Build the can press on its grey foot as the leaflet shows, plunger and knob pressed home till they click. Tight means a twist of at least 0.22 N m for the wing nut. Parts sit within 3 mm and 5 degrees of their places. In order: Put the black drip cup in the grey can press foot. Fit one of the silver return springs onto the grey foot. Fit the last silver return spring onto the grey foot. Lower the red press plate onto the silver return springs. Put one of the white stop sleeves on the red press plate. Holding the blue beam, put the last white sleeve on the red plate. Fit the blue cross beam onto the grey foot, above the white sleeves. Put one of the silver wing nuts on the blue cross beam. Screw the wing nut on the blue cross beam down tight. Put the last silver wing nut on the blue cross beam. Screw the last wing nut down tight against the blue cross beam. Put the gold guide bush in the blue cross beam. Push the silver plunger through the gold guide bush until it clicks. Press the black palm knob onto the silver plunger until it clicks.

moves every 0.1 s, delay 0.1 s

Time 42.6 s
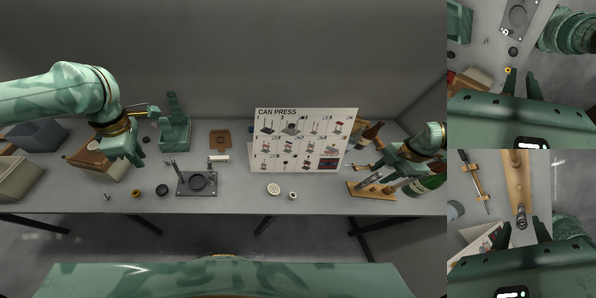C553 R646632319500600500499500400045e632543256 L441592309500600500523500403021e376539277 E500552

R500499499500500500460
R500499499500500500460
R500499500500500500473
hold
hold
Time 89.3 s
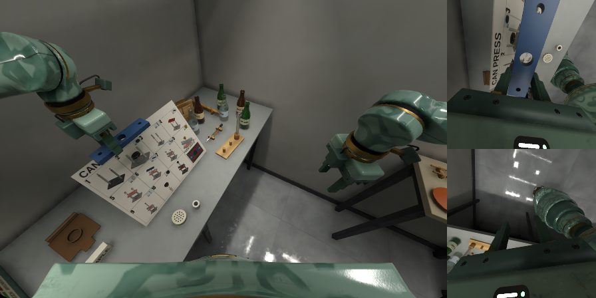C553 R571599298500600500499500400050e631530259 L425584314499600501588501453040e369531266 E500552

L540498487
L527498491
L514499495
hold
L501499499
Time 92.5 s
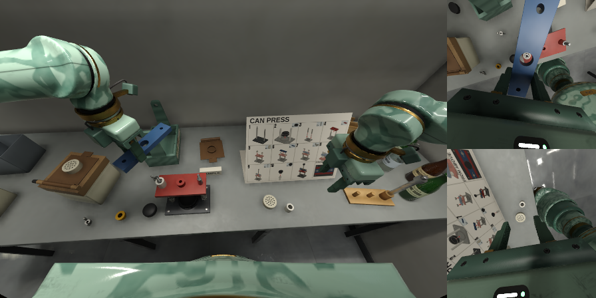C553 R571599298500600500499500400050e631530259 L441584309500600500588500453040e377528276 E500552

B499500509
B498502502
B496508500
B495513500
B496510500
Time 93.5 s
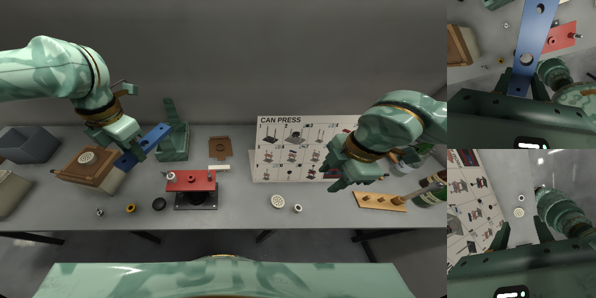C553 R571600298500600500499500400050e630530258 L441584309499600500588501453040e376527276 E500552

hold
hold
hold
hold
hold
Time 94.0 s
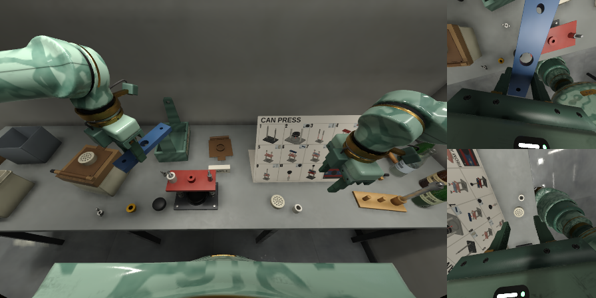C553 R571599298500600500499500400050e631530259 L441584309500600500588500453040e376527276 E500552

R500512499
R501526499
R502540499
R503549499
R503556499
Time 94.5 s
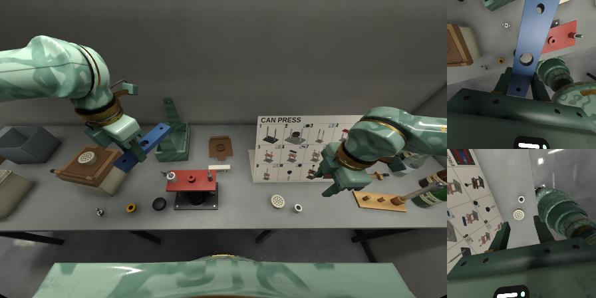C553 R571610298500600500499500400050e630534261 L441584309500600500588500453040e376527276 E500552

R503558499
R502556498
R502550499501499500500
R502538499
R501526499
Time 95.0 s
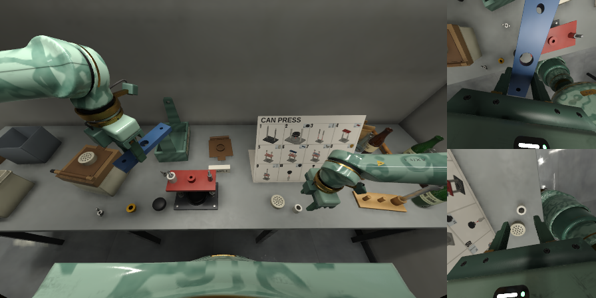C553 R572640297500600499499499400050e626546268 L441584309500600500588500453040e376527276 E500552

R500513499
hold
hold
R500499500
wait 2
R500510499
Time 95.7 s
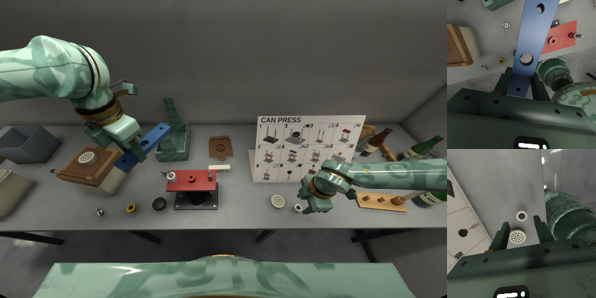C553 R573647297500600500499500400050e625550270 L441584309500600500588500453040e376527276 E500552

R500520499
R500524500
R500522500
R500518500
R500513500
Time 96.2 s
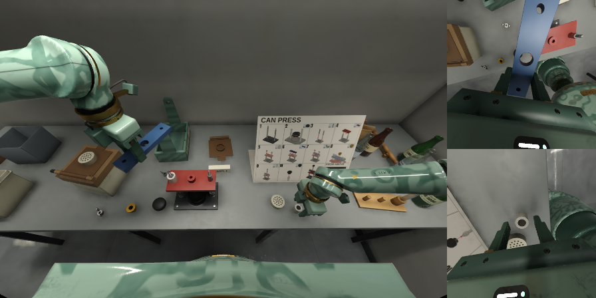C553 R572656297500600500500500400050e622555272 L441584309500600500588500453040e376527276 E500552

R500507499
hold
hold
R500499500500500500460
R500499500500500500460
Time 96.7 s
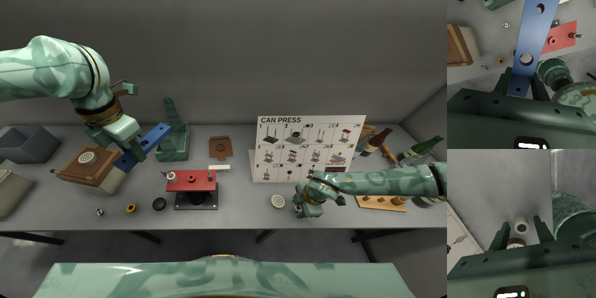C553 R572661297500600500499500400050e621557273 L441584309500600500588500453040e376527276 E500552

R500500500500500500460
R500500499500500500490
R500500499500500500490
R500500499500500500490
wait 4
R500487500 L491495497
R499473500 L481491495
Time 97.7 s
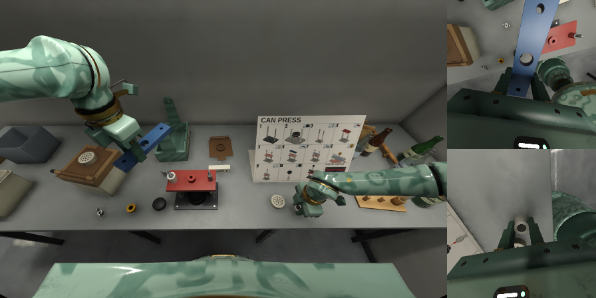C553 R572660297500600500499500400027e621557273 L440584308500600500588500452040e376527276 E500552

R492460501 L472488492
R482454503 L469487491
R469455506 L474489493
R458460508 L481492496
R451464510 L490495499
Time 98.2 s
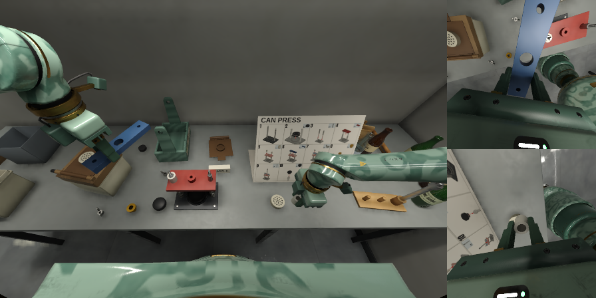C553 R563638299500600500499500400027e623548274 L427578305500600500588500453040e369529264 E500552

R448467510
R448468510500500500500
R448469510 L500499499
R448469510
R448469510
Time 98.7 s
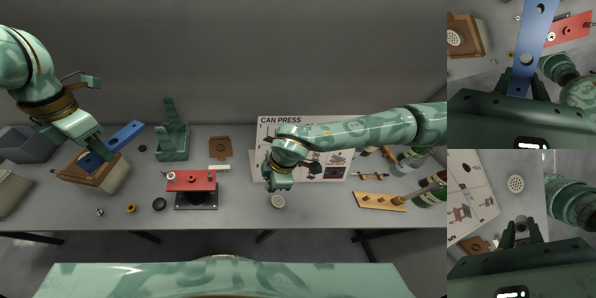C553 R537622304500600500499500400027e605543292 L425578305500600500588500453040e367529262 E500552

R448468510
R448469510501500500500
R448469510
R448470509
R450474509
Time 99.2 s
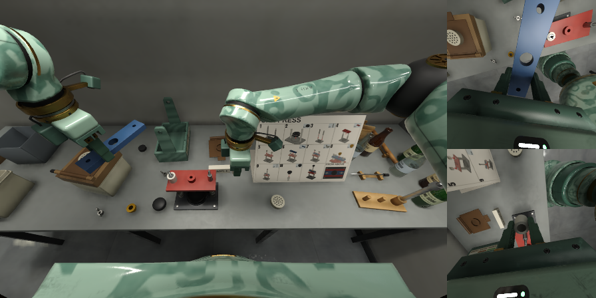C553 R505603310501600500499500400027e579535304 L425578305500600500588500453040e368529262 E500552

R455482508
R472498505
R489512503
R499512501
hold
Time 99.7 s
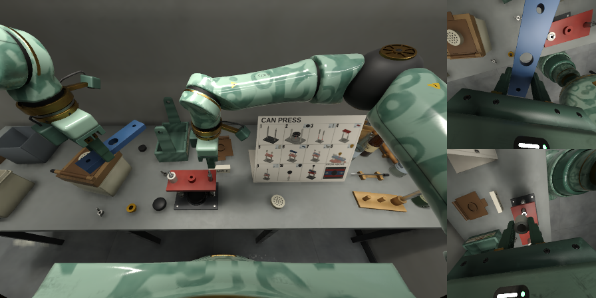C553 R489600313501600500499500400027e561533307 L425578305500600500588500453040e368529261 E500552

hold
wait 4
R501500500
hold
hold
R501499499
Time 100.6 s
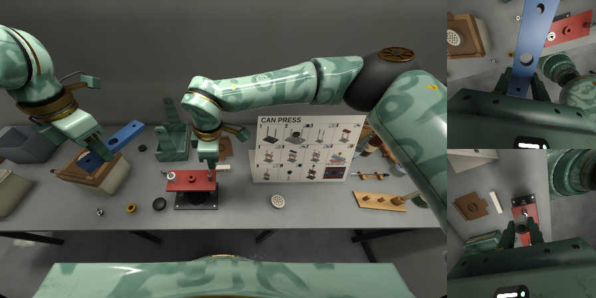C553 R490601313500600500499500400027e561534307 L425578305500600500588500453040e368529261 E500552

hold
R497503498
R492511495
R491516494
R494517496
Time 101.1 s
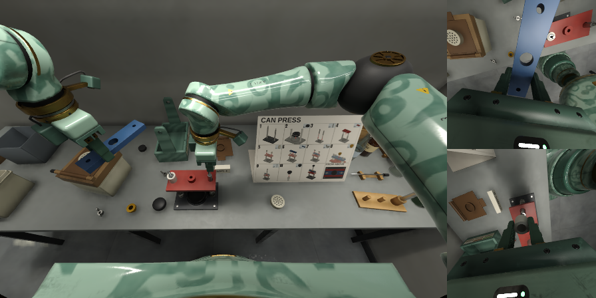C553 R487604312500600500499500400027e560535307 L425578305500600500588500453040e367529261 E500552

R498516498
R500516499
R501514500
R501510499
R500507499
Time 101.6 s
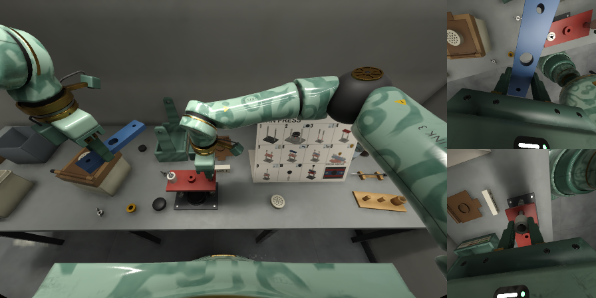C553 R487613311500600500499500400027e558541307 L425578305500600500588500453040e367529261 E500552

R500507499
R500509500
R500511500
R500512499
R501512499
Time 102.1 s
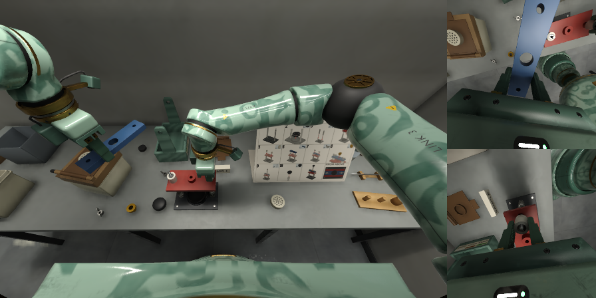C553 R486618311500600500499500400027e557544307 L425578305500600500588500453040e368529261 E500552

R501510499
R500507500
R500504500
hold
R501500499
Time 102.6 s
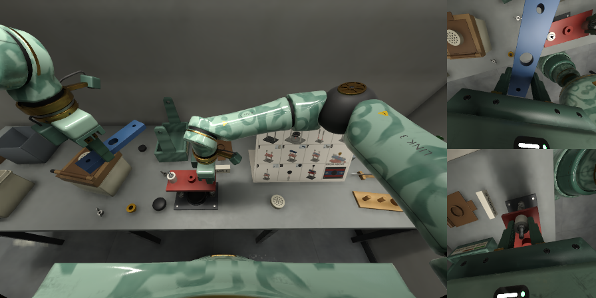C553 R486622311500600500499500400027e556547307 L425578305500600500588500453040e368529261 E500552

hold
hold
R500500499500500500517
hold
hold
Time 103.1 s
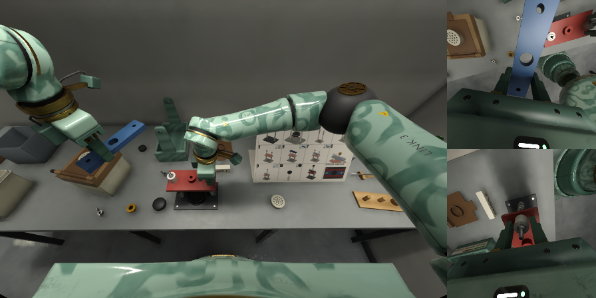C553 R487622311500600500499500400044e557547307 L425578305500600500588500453040e368529261 E500552

hold
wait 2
R500493500
R500482500
R500473500 L505501503500504500500
R500469500 L514505509500511500500
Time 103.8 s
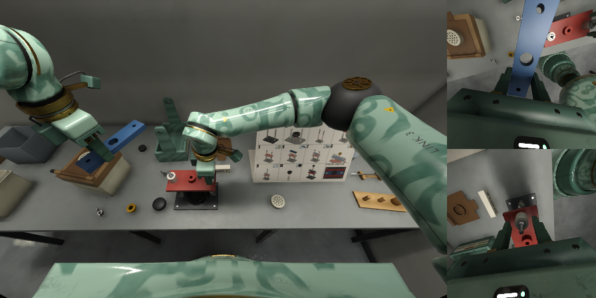C553 R486619311500600500499500400044e557545307 L425578305500600500588500453040e368529261 E500552

R504469500500501500500 L526510517501519500500
R511471499 L537514523501527499500
R524479498499502500500 L543517527501533499500
R540489498499503500500 L546519530501536499500
R552495497500504500500 L547519530501538499500
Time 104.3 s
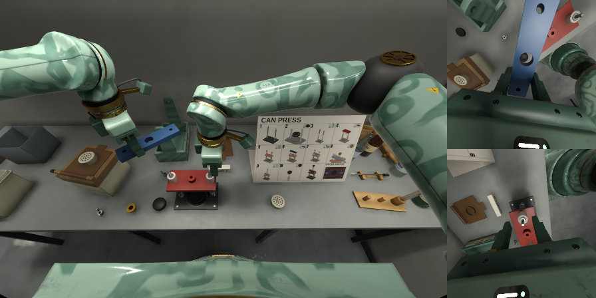C553 R494603311500600500497500400044e564535307 L442586316500600500557500418040e378530279 E500552

R558499496500505500500 L544519528501539500500
R561500496500505500500 L539519524501533500500
R562500496499505499500 L533520520501523499500
R562500496499505499497 L523521515501514499500
R562500496499505499497 L511521507
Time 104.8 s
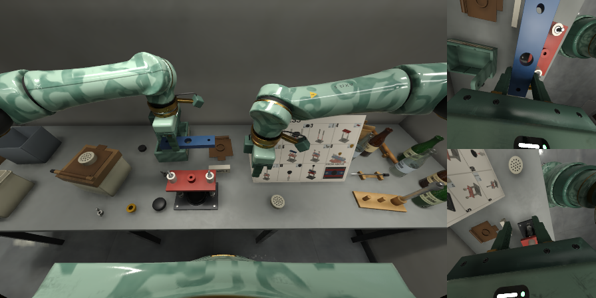C553 R526603309500600500488500401044e593533299 L463597330499600500503500400040e398540297 E500552

R562500496500504500500 L504516501
R561500496500504500500
R561500496500505499500 L500500499
R562501496499505499500
R562501496499505499500
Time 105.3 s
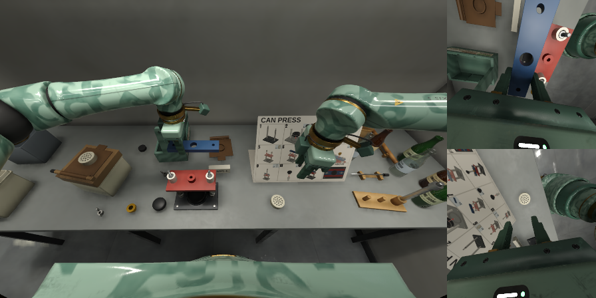C553 R556603308499600500480500402041e621532277 L465603331499600500500500400040e401545298 E500552

R562501496500505499500
R562501497500505499500
R562501497500505499500
R562500497500505499497
R563500497499504499500
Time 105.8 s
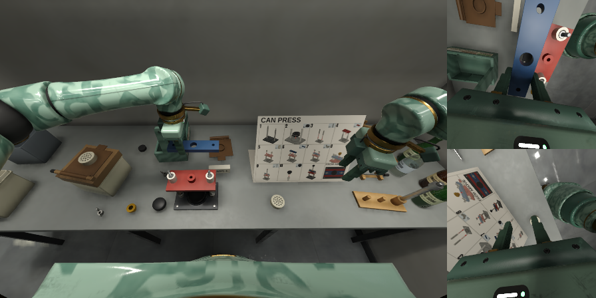C553 R593603306499600500470500405040e635537249 L465603331499600500500500400040e401545298 E500552

R563501497499504499500
R563501497500505499500 L500499500
R563501497500505499500
R563500497500505499500
R563500497500505499500
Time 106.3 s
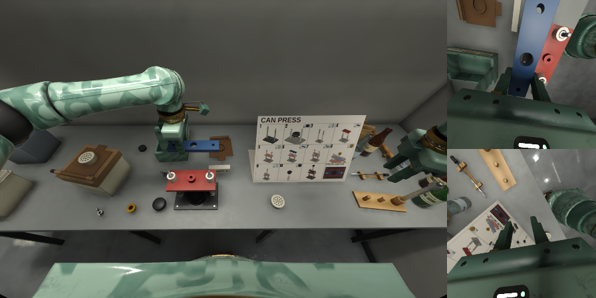C553 R627603305499600500462500408038e637541233 L465603331499600500500500400040e401545298 E500552

R563501497500505499500
R564501497500505499500
R564501497500505499500
R561501497500505499500
R557503497500505499500
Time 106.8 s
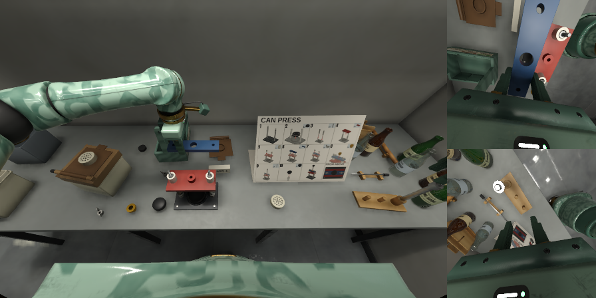C553 R657603303498600500454499411038e637541233 L465603331499600500500500400040e401545298 E500552

R544507498
R526512498500501498500
R512512499e499499510
R505506499e500497505
hold
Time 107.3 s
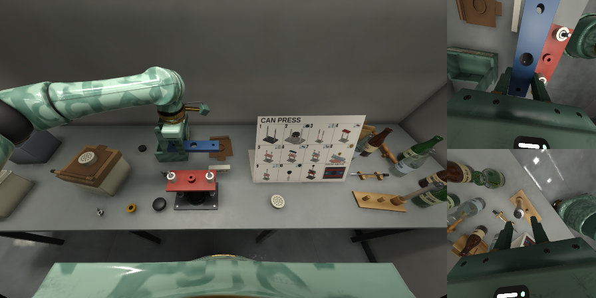C553 R676608302499600500450499413038e636540243 L465603331499600500500500400040e401545298 E500552

hold
hold
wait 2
R499499499
hold
hold
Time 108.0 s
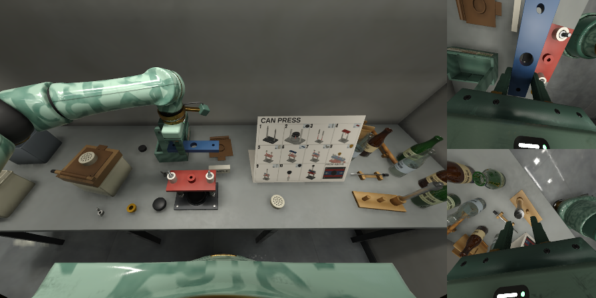C553 R676609302500600500450500413038e636540243 L465604331499600500500500400040e401545298 E500552

hold
L498500488
L496502476
L494504469
L494505467
L494505470
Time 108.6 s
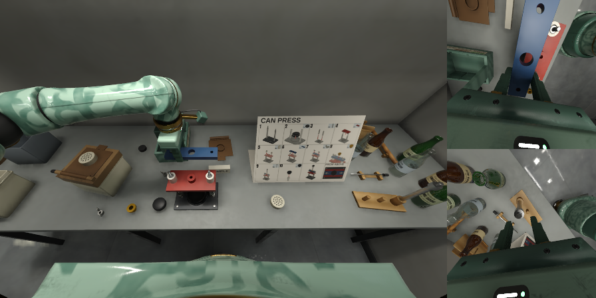C553 R676608302500600500450500413038e636540243 L463605323499600501500501400040e397546296 E500552

L496504476499499500500
L498505485
L499506493
L499506497
L500506499
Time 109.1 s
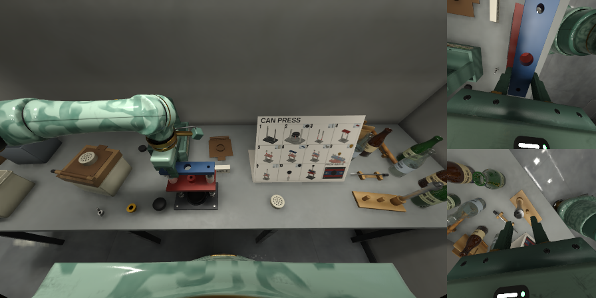C553 R676608302500600500450500413038e636540243 L461608312499600500501500400040e393547293 E500552

L500506500
L500505500
L500506500501500499500
L500508499
L500509499
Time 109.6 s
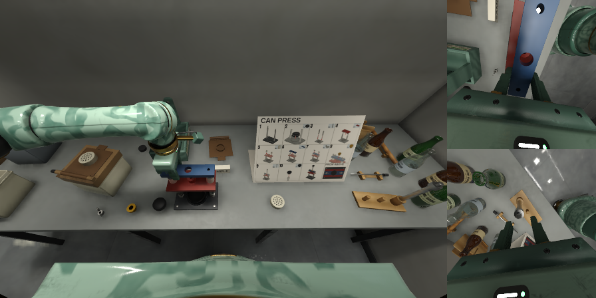C553 R676609302500600500450500413038e636540243 L461612312499600500501500400040e392550293 E500552

L500509499
L501507499
L500505499
L500503499
hold
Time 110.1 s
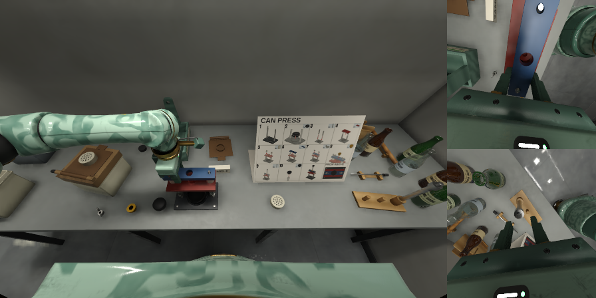C553 R676608302500600500450500413038e636540243 L461617312499600501501501400040e393553292 E500552

hold
hold
L500499499500500500517
hold
hold
hold
